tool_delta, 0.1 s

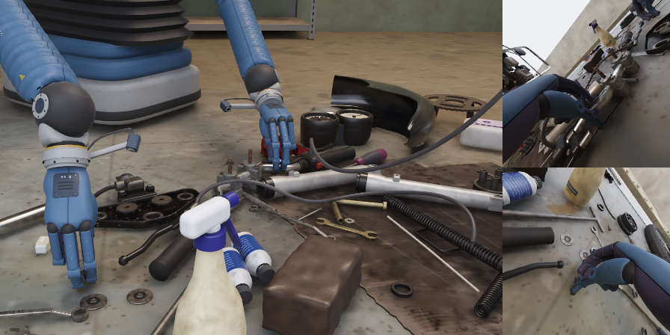R -235 426 660, 0 100 9, 21 9 -97, 27, tips 15 20 144, 23 62 142, 7 63 142, -9 32 70. L 65 408 1049, 11 90 -42, -23 44 87, 34, tips 14 -17 145, 23 -67 143, 6 -66 142, -9 -31 70. Camera 442, 1 37 93, 100 -3 0

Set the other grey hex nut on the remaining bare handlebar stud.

R500500501500500500494t500505500i500496500m500495500r500500499 L500500500500500500501t500500500i500500500m500500500r500500500
